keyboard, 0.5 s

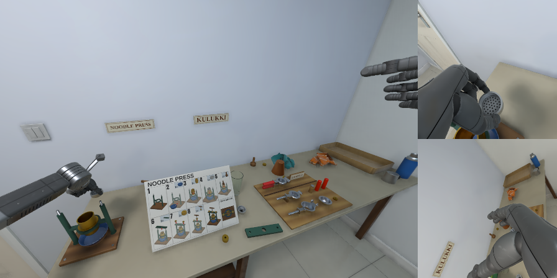R 305 0 264, -43 21 88, 90 15 41, 96, tips 15 -12 123, 21 106 124, 4 106 125, -13 107 122, -28 104 102. L -526 481 494, 12 94 32, 94 0 -35, 27, tips 15 -18 124, 15 -74 125, 6 -45 63, -10 -43 56, -22 -42 51. Base. Camera 694, 0 40 91, 100 0 0

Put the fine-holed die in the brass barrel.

R> a4 r1 L> a2 f1 x15 B 1 -7 1.4
